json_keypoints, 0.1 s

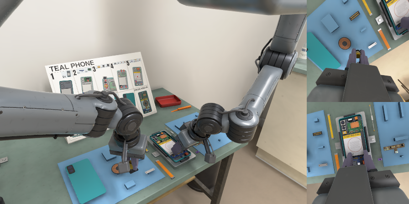R 184 -40 34, 50 0 -87, -1 -100 0, 35. L 190 151 57, 18 -18 -97, -71 -71 0, 14. Base. Camera -221 378 521, 71 -52 -47, -57 -82 4
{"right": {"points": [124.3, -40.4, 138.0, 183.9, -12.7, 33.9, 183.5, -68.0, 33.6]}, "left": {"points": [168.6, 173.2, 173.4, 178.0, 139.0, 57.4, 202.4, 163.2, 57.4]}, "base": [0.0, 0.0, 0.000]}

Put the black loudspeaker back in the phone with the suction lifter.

{"right": {"points": [124.2, -40.1, 131.3, 183.9, -15.6, 27.1, 183.5, -65.1, 27.0]}, "left": {"points": [168.7, 173.6, 173.4, 183.2, 144.5, 57.5, 197.4, 158.6, 57.4]}, "base": [0.1, 0.0, 0.000]}
